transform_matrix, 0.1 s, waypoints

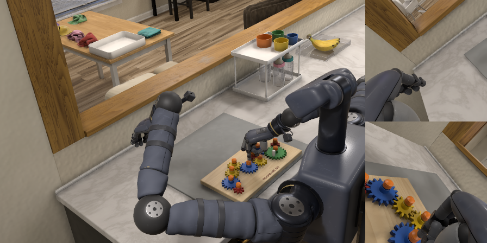R 422 -215 79, 22 14 -96, 82 51 26, 0, tips 21 44 80, 17 48 124, 6 43 75, -10 40 67, -22 39 60. L 541 160 319, 0 0 -100, -99 13 0, 96, tips 15 12 123, 21 -106 124, 4 -106 125, -13 -107 122, -28 -104 102. Base. Camera -274 999 1109, 55 -66 -52, -80 -59 -10
right matrix: -0.528 0.820 0.222 0.422 0.849 0.509 0.141 -0.215 0.002 0.263 -0.965 0.079; gripper: 0.000; thumb: 0.021 0.044 0.080; index: 0.017 0.048 0.124; middle: 0.006 0.043 0.075; ring: -0.010 0.040 0.067; little: -0.022 0.039 0.060
left matrix: -0.134 -0.991 0.003 0.541 -0.991 0.134 -0.003 0.160 0.003 -0.003 -1.000 0.319; gripper: 0.096; thumb: 0.015 0.012 0.123; index: 0.021 -0.106 0.124; middle: 0.004 -0.106 0.125; ring: -0.013 -0.107 0.122; little: -0.028 -0.104 0.102
base: 0.000 0.000 0.000

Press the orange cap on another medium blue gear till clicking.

right matrix: -0.522 0.824 0.220 0.454 0.853 0.504 0.137 -0.203 0.003 0.259 -0.966 0.090; thumb: 0.021 0.045 0.080
left matrix: -0.123 -0.992 0.000 0.540 -0.992 0.123 0.000 0.159 0.000 0.000 -1.000 0.320
base: 0.000 0.000 -0.001
